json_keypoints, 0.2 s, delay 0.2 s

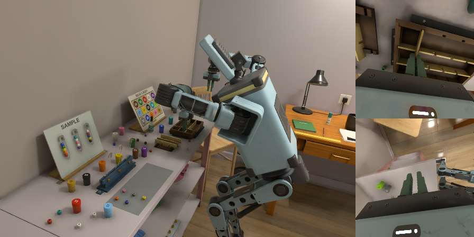R 380 -424 182, 1 -1 -100, -100 2 -1, 13. L 402 -4 32, 0 0 -100, -1 -100 0, 3. Base. Camera -43 1348 677, 32 -87 -38, -92 -37 8
{"right": {"points": [379.1, -423.1, 302.4, 396.1, -424.2, 182.5, 363.3, -423.6, 182.3]}, "left": {"points": [402.7, -3.5, 151.5, 402.2, -15.0, 31.5, 402.3, 7.7, 31.5]}, "base": [0.0, 0.0, 0.000]}

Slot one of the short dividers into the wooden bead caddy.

{"right": {"points": [379.1, -423.1, 302.4, 396.1, -424.1, 182.5, 363.3, -423.6, 182.4]}, "left": {"points": [402.5, -2.5, 141.3, 402.0, -12.5, 21.3, 402.1, 7.5, 21.3]}}
